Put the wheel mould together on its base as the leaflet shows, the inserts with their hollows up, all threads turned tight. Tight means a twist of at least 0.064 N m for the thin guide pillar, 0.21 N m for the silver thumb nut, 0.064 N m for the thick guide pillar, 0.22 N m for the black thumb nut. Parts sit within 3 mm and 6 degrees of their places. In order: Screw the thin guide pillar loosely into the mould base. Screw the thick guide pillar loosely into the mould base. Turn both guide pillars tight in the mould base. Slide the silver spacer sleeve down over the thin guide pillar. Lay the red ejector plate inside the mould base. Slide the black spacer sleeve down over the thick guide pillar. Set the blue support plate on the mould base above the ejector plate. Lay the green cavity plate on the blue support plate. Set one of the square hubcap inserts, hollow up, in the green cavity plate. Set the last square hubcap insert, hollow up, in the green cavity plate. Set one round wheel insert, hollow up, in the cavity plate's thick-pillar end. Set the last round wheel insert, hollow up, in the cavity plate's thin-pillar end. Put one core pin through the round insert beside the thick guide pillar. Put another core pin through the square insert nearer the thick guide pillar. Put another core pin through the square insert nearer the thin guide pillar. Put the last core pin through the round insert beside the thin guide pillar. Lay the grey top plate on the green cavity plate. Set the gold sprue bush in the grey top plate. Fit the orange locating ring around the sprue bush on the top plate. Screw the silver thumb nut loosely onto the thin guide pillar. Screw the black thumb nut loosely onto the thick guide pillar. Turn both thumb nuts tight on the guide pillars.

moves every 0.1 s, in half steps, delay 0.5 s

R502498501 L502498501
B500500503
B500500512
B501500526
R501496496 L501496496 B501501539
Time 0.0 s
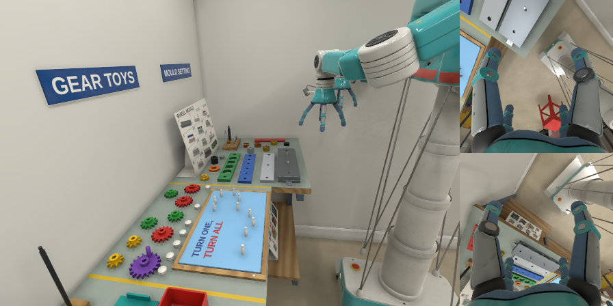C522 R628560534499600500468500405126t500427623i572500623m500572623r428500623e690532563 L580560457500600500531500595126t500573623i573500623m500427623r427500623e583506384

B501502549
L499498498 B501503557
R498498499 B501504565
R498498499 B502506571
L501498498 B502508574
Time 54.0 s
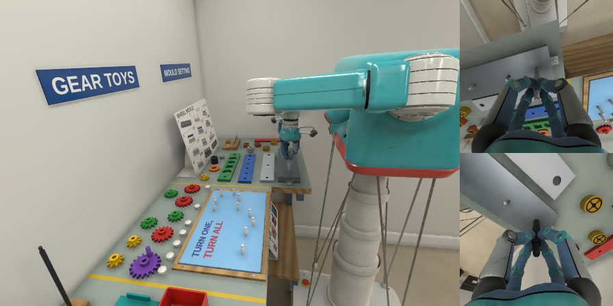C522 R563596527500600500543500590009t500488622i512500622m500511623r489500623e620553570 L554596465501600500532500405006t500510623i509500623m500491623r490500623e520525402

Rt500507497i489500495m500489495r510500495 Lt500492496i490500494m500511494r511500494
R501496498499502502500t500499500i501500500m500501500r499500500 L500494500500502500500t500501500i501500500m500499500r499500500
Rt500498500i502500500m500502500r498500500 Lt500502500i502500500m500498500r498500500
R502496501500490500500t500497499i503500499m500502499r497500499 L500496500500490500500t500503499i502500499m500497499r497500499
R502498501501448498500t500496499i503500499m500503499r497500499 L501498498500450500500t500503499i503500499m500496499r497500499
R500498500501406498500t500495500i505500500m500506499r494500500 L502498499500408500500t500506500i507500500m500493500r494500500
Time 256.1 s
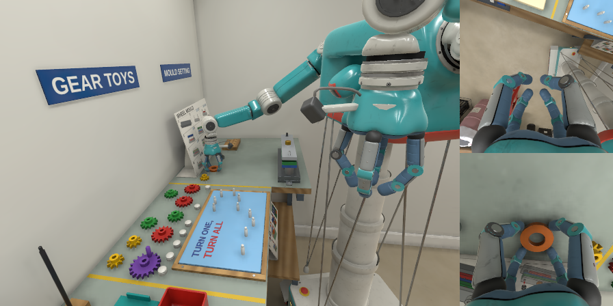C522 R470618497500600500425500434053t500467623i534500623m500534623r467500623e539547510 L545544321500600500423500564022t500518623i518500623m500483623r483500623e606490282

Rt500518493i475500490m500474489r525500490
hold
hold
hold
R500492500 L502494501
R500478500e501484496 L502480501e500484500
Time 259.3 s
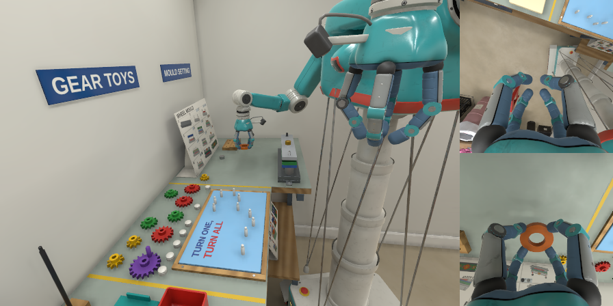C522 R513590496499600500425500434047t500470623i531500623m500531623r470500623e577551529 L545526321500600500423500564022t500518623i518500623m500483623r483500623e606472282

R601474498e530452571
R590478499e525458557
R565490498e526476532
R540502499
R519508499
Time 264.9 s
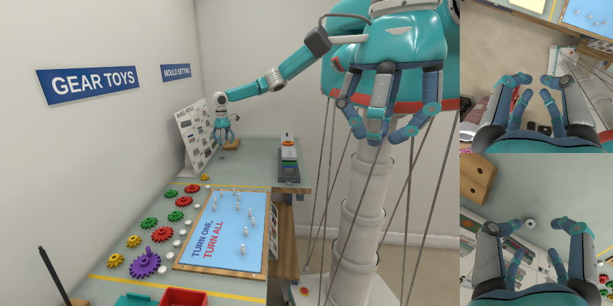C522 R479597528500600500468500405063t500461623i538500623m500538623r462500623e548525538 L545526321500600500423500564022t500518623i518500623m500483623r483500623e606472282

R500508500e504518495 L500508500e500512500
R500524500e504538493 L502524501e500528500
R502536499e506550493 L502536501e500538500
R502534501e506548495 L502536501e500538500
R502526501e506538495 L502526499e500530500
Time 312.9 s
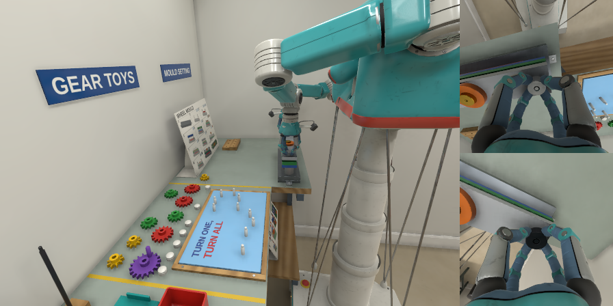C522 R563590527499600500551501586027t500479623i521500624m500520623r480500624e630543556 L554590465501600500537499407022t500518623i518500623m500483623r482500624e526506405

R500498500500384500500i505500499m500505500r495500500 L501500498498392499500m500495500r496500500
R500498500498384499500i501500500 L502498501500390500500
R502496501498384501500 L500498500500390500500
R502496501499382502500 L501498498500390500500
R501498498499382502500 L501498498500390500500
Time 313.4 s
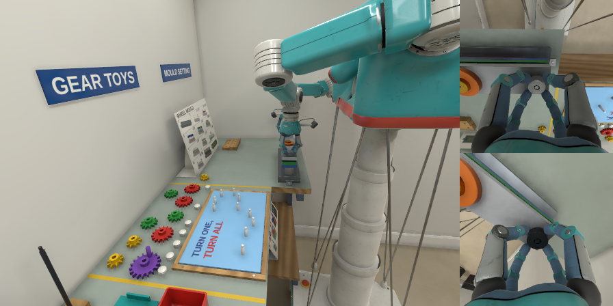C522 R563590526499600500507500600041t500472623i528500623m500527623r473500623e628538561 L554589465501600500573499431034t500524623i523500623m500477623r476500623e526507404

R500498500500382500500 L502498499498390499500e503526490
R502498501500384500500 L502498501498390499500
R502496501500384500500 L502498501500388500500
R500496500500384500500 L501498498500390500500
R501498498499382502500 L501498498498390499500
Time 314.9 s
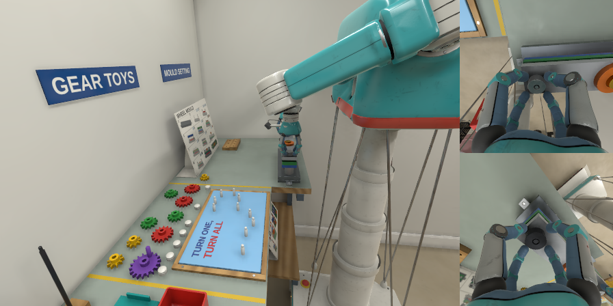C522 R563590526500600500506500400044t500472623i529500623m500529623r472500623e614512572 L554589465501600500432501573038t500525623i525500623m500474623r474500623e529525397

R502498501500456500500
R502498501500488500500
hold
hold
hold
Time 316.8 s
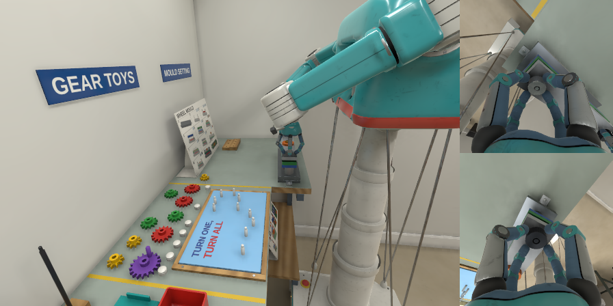C522 R563590526499600499590500457037t500476623i526500623m500526623r475500623e611507573 L554590465501600500403501523032t500522623i523500623m500477623r478500623e532530396

R502498499500506500500t500512494i483500492m500485493r515500492 L502498499500506500500t500495498i494500498m500505498r507500497
R502498501500546500500t500517492i478500488m500480489r521500488 L500498500500544500500t500487494i483500491m500515491r518500490
R502498501500590500500i479500489m500481490r520500490 L500498500500584500500t500480490i474500484m500524484r527500483
R502496499500612500500t500515493 L500496500500604500500t500480489i472500483m500526483r529500481
R502496499500616500500 L500496500502608501500i473500483
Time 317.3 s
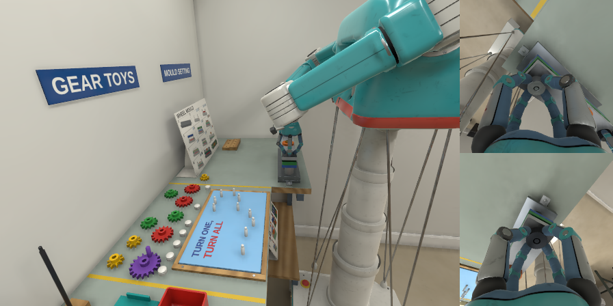C522 R563589526500600499590500457029t500479623i522500624m500521623r480500624e611507573 L554590465501600500403501523025t500520623i519500624m500482624r482500624e532530396

R502498499501614498500t500516493i479500489m500480490r521500489 L500496500502608501500t500484491i477500486m500523486r524500485
R502496499501616498500t500515493i480500490m500482491r519500490 L500494500502608501500t500482490i475500485m500525485r526500483e491478508
R502496499500616500500i479500489m500480490r521500489 L500494500500608500500t500484491i477500486m500522486r524500485
R502498499500616500500t500517491i476500487m500478488r523500487 L499494502500608500500t500482490i475500485m500525485r526500483
R502496499500616500500t500516492i478500488m500480489r521500488 L501494502502608501500t500481489i473500484m500526484r528500482
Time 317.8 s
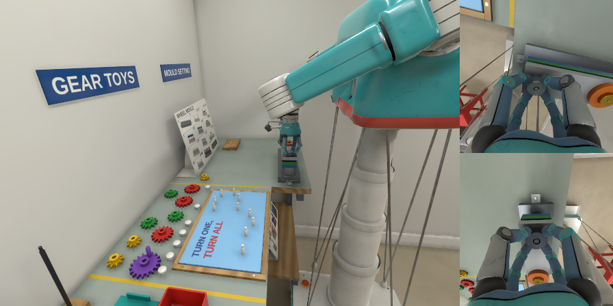C522 R563590527499600499545500411026t500481623i520500623m500520622r481500623e613509573 L554590465501600499434501575020t500517623i517500622m500484622r484500623e530525397

R502496499500616500500i479499489m500480490r521499489 L501494502502610501500
R501498498498616499500t500517491i476499487m500478488r523499487 L501494502502608499500m500526483r528499482
R501496498498616499500t500519490i474499485m500475486r526499485 L501494502502608499500
R501496498501616498500t500520489i473499484m500474485r527499484 L501494502502608501500
R501496498500616500500i473499484 L501494502502608501500
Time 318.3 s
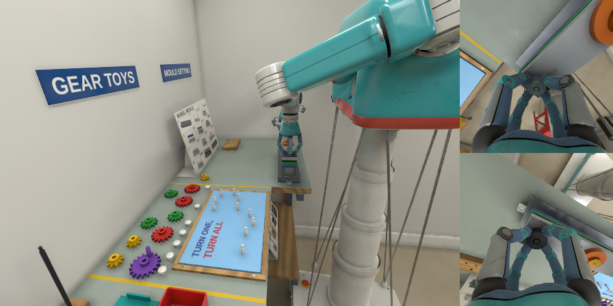C522 R563590527499600500443499418026t500481623i520500623m500520622r481500623e616515572 L554590465501600499528501596020t500517623i517500622m500484622r484500623e527518400

R501496498500616500500i473499484r527499484 L501494502502608501500
R501496498500616500500 L501494502502610501500
R501496498500616500500 L501494502502610501500i474499483m500525484r528499482
R501496498500616500500 L501494502502608501500
R500496500500614500500e516534480 L501494502502608501500e501492504
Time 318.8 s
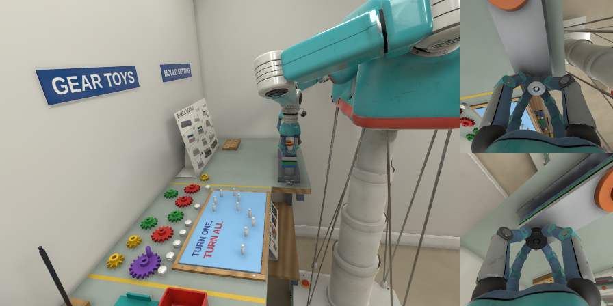C522 R563590527500600500402500522025t500481623i520500623m500520622r481500622e621524569 L554591465501600500598499518020t500517623i517500622m500484622r484500623e526511403

R500496500500614500500 L501494502502602501500i474499483r528499482
R500496500500616500500t500517491i476499487m500477488r523499487 L502494501500564500500i473499483r528499482
R500496500500610500500t500514493i480499490m500482491r519499490 L502494501500524500500i473499483r528499482
R502496501500568500500i480499490r519499490 Lt500483491i477498486m500522487r524498485
Ri480499490r519499490 Lt500486493i481498490m500518491r520498489
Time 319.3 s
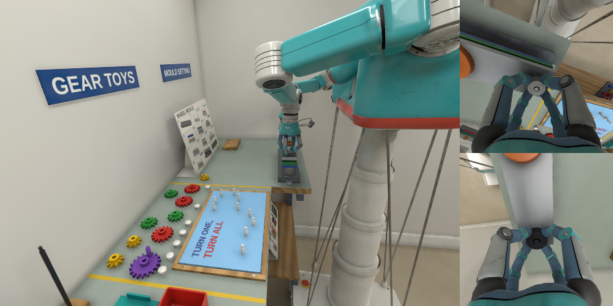C522 R563590527499600499473501596025t500481623i520500623m500520622r481500622e626533564 L554591465501600500568499426020t500517623i517500623m500484622r484500623e526507404

Ri480499490r519499490 Li481498490r520498489
Ri480499490r519499490 Li481498489r520498489
Li480498489r520498489
Ri480499490r519499490 Li480498489r520498489
Ri480499490r519499490 L502492501i480498489m499518490r520498489
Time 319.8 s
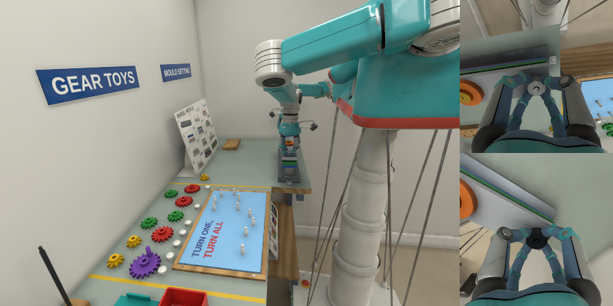C522 R563590527499600499545501589026t500481623i520500623m500520622r481500623e630542558 L554591465501600500544499410021t500517623i517500623m500484622r484500623e526506405

Ri480499490r519499490 Li480498489m499518490r520498489
Ri480499490r519499490 L503492503t500485492i479498488m499519489r522498488
Ri480498490r519499490 Lt500483490i476498486m499522487r524498485
Ri480498490r519498490 Lt500481489i474498484m499524485r527498483
Ri480498490r519498490 Lt500480488i473498482m499525484r528498482
R500496500500502500500t500508497i489499496m500490496r510499496 L502492501t500489495i485499492m500514493r515499492
Rt500501500i499500500m500499500r501500500 L502492501500502500500t500501500i500500501m500500501r500500501
Rt500499500i501500500m500501500r499500500 Lt500502500i502500500m500498500r498500500
Rt500497500i503500500m500502500r498500500 L502494501500500500500t500502500i502500500m500497500r498500500
R502498499500474500500t500497499i503500499m500503499r497500499 L502496501500474500500t500503499i503500499m500497499r497500499
R502498499500426500500t500493500i506500500m500507500r493500500 L501498498500430500500t500506500i506500500m500493500r493500499
R502498499500394500500t500494500r494500500 L501498498500402500500t500506500r492500499
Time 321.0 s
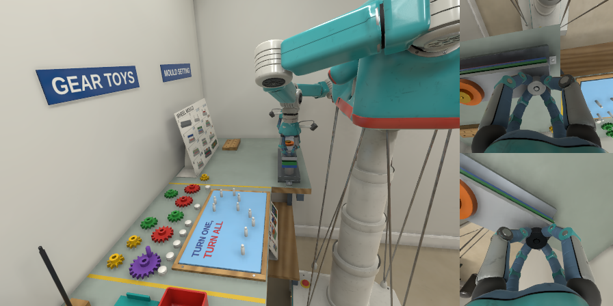C522 R563590527499600499545501589026t500480623i520500623m500520622r480500623e629542558 L554590465501600500544499410021t500518623i517500623m500484623r484500623e526506405

R500498500500386500500i504500500 L501498498498392499500t500503500i504500500r495500499
R500498500499382502500 L502498499498390499500r498500500
R502498501499382502500 L502498501500390500500
R502496499500382500500 L502498499500390500500i501500500m500499500r501500500
R501496498500384500500 L501498498500390500500r501500500
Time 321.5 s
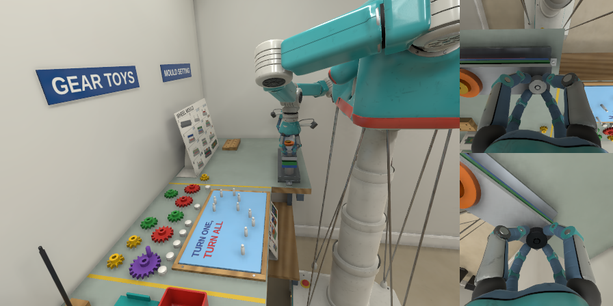C522 R563590527499600499521501598036t500475623i524500623m500524623r476500623e628539560 L554590465501600500564499423031t500523623i521500623m500479623r478500623e526506405

R500498500500384500500 L500498500498388499500
R502498501500384500500 L500500500498390499500e505528489
R502498501499382502500 L502498501500390500500
R500498500499382502500 L502498499500390500500
R500498500500384500500 L502498499498390499500
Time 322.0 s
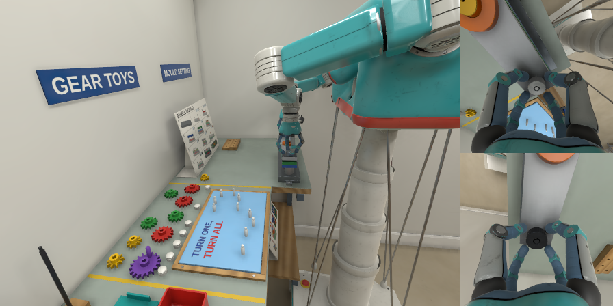C522 R563590526499600500417500555044t500471623i528500623m500529623r472500623e622526568 L554590465501600500597499523038t500526623i525500623m500475623r474500623e526511402

R500496500500382500500 L501498498498390499500
R502496501500384500500 L502498499500392500500
R502496499500384500500 L502498499499390502500
R501498498500384500500 L502498501498390501500
R500498500500382500500 L502498501498390499500
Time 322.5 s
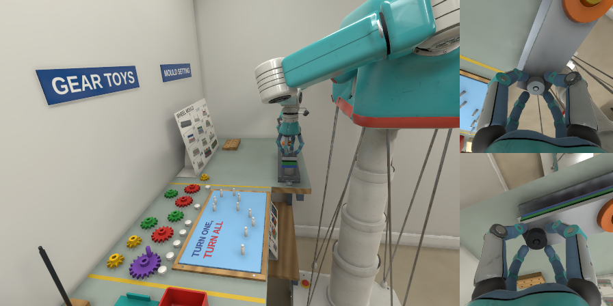C522 R563590527499600500408499462044t500471623i528500623m500529623r472500623e619519570 L554590465501600500540499592039t500526623i526500623m500474623r474500623e527516400

R500498500500382500500 L500498500500390500500
R502498499499382502500 L501498498500390500500
R502496499499384502500 L502498499500416500500
R502496501500384500500 L504498499500458500500
R500498500500408500500 L502498501
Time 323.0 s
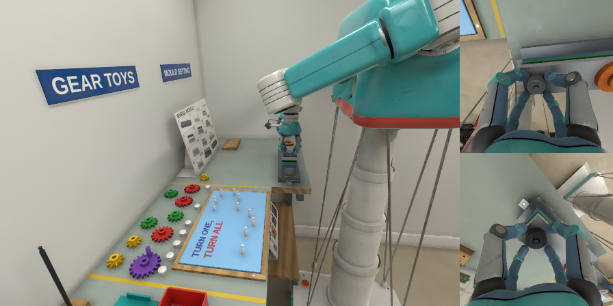C522 R563590526499600500502500400044t500471623i528500623m500529623r472500623e614511572 L554590465501600500434501576039t500526623i526500623m500474623r474500623e530524398

R500498500500454500500
hold
hold
hold
hold
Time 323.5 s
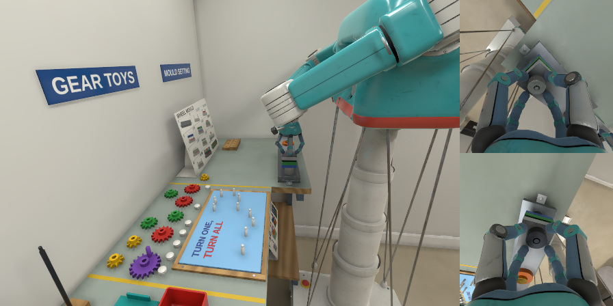C522 R563590526499600500589500454044t500471623i528500623m500529623r472500623e610507573 L554590465501600500401501516039t500526623i526500623m500474623r474500623e532529396

hold
L501500498
hold
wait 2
Rt500505500i495500500m500495500r505500500 Lt500496500i495500500m500505500r505500500
R501498498500502500500 L501496498500502500500
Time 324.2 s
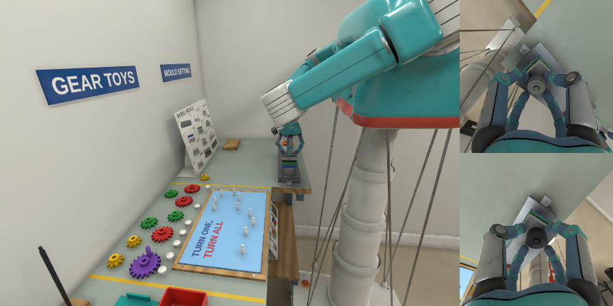C522 R563590526500600500593500464044t500471623i528500623m500529623r472500623e610507573 L554590465501600500401501516039t500526623i526500623m500474623r474500623e531529396

Rt500505500i495500500m500495500r505500500 Lt500496500i495500500m500505500r505500500
R502498501500500500500t500505500i495500500m500495500r505500500 L500496500500498500500t500496500i495500500m500505500r505500500
R502498501t500505500i495500500m500495500r505500500 L500498500500498500500t500496500i495500500m500505500r505500500
Rt500505500i495500500m500495500r505500500 L500498500500502500500t500496500i495500500m500505500r505500500
Rt500501500i499500500m500499500r501500500 L501498498i499500500m500501500r500500499
R501498498500506500500t500511495i484500493m500485493r515500493 L501498498500506500500t500491495i485500492m500515492r515500492
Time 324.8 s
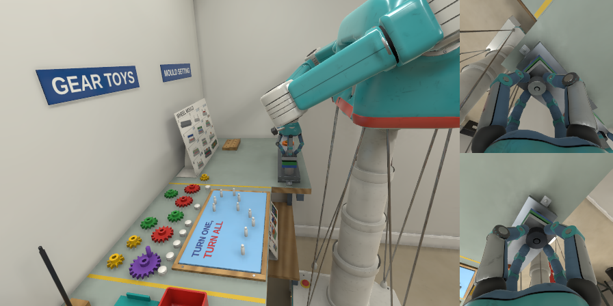C522 R563590526500600500593500463035t500476623i524500623m500525623r476500623e610507573 L554590465501600500401501517031t500522623i521500623m500479623r479500623e531529396

R502500501500544500500t500521488i471500482m500472483r529500482 L501498498500544500500t500481489i472500482m500529482r529500482
R502498501500584500500t500528482i463500473m500464474r536500473 L500498500499588502500t500475483i465500472m500536471r537500472e491480508
R502498499500606500500r535500474 L500496500501610502500i466500474m500535473
R502496499500610500500t500526483 L500496500502614501500r535500473
R502496499500610500500r534500475 L500496500500614500500
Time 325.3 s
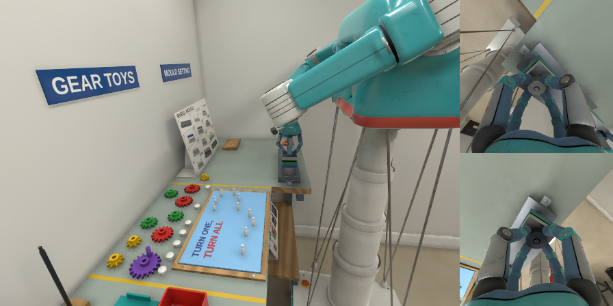C522 R563590526500600500592500462028t500479624i521500624m500521623r480500623e610507573 L554590465501600500402501519023t500518623i517500623m500482623r481500623e531529395

R501496498500610500500 L500496500500614500500t500477485
R502496499501608498500 L502494501502614501500
R502496499501610498500 L501494498502616501500
R501496498500610500500 L501496498502614501500
R502496499500610500500 L501494498502614501500
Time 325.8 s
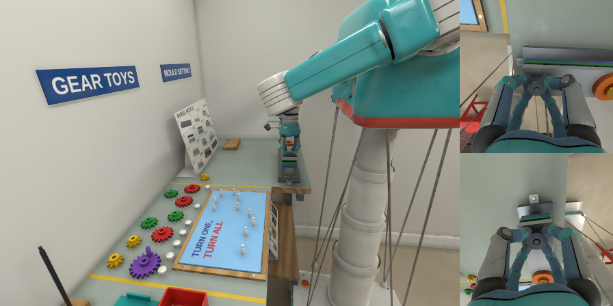C522 R563590527499600499526500403025t500481623i520500622m500520622r481500622e614511573 L554590465501600500458501591020t500517622i516500622m500484622r483500622e528522398

R501496498500610500500 L501494498502616501500e496482507
R501496498500610500500 L501494498500608500500
R501496498500610500500 L501494498500570500500
R501496498500612500500
R501496498500612500500
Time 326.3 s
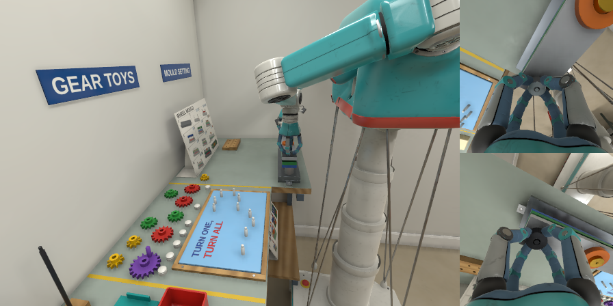C522 R563590527499600499432499426025t500481623i519500622m500520622r481500622e617516571 L554590465501600500557499582020t500517622i516500622m500484622r483500622e526514401

R501496498500604500500
R501496498500568500500
hold
hold
hold
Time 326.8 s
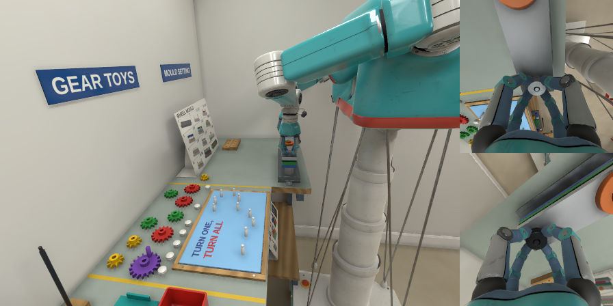C522 R563590527499600499400499508025t500481623i519500622m500519622r481500622e620522569 L554590465501600500590499543020t500517622i516500622m500484622r483500622e526512402

R501496498500546500500e503508497 L501494498502546501500
R501496498501582498500 L501494498502580501500
R501496498500564500500 L501494498500562500500
R500496500500528500500 L501494498500526500500
hold
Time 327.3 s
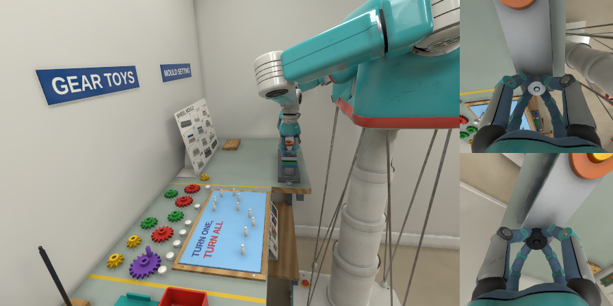C522 R563590527499600499410499544025t500481622i519500622m500520622r481500622e623526568 L554590465501600500590499543020t500517622i516500622m500484622r483500622e526512402

hold
hold
R501496498500548500500 L501494498500544500500
R501496498500584500500 L500494500500580500500
R502498501500566500500 L501494498502564501500
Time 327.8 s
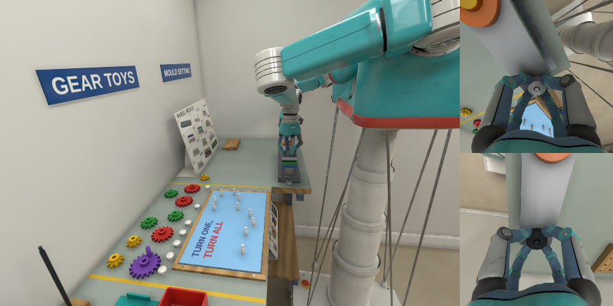C522 R563590527500600499433500574025t500481622i519500622m500520622r481500622e624529566 L554590465501600500600499506020t500517622i516500622m500484622r483500622e526510403

R503498505t500524485i467500476m500463474r537500474
Rt500521487i470500477 Lm499533474r534500475
R506498508 L500494500498504501500
hold
Rt500520487i470501477m499462473r538501473
Ri470501477m499462473r538501473 L500496500500510500500
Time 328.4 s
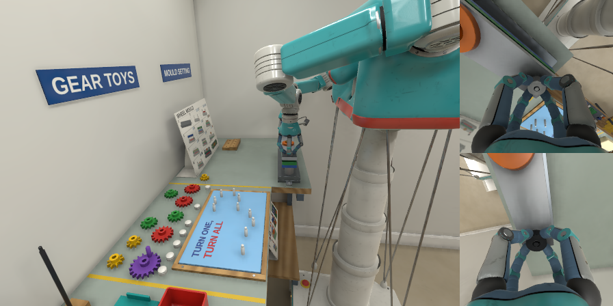C522 R563590526499600499465501594025t500485621i516500622m500523623r478500623e625533564 L554590465502600501595499469020t500517622i516500622m500484622r484500622e526509403

Ri470502477m498462473r539502473 L500496500502546501500
Ri470502477m498462473r539502473 L500494500502578501500
Ri470502478m498462473r539502473 L500494500499560502500
Ri470503478m498462473r539502473 L500494500499526502500
Rt499520488i470503478m497462473r539503473
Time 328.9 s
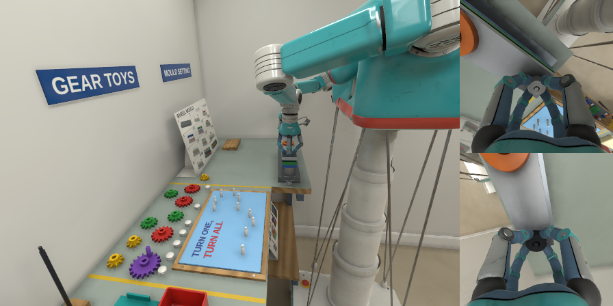C522 R562590526499600499465501594025t500484621i516500622m500523623r477500623e625533564 L554590465502600500595498469020t500517622i516500622m500484622r484500622e526508404

Rt499520488i470503478m497462473r539503473
Rt499520488i470503478m497462473r539503473 L500496500500512500500
Rt499520488i470503478m497462472r539503472 L500496500500548500500
Rt499519488i470504478m497462472r539503472 L501494498499578502500
Rt499519488i471504478m496462472r539503472 L501494498499562502500
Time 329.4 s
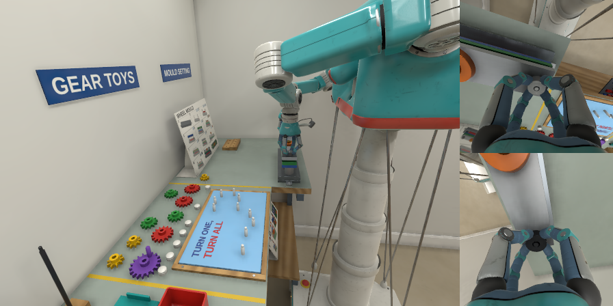C522 R562590526499600499466501594025t500484621i516500622m500523623r477500623e625533564 L554590465501600500577499436020t500517622i516500622m500484622r484500622e526507404

Rt499519488i471504478m496462472r539504472
Rt499519489i471504479m496462473r539504472 L500496500500510500500t500476484i465501473r534501475
Rt499519489i471504479m496462472r539504472 Lt500475484i464501472m500533475r533501476
Rt499519489i471504479m496462472r539504472
Rt499519489i471504479m496462472r539504472 L504496499500512500500t500474483i463501471m500531476r531501477
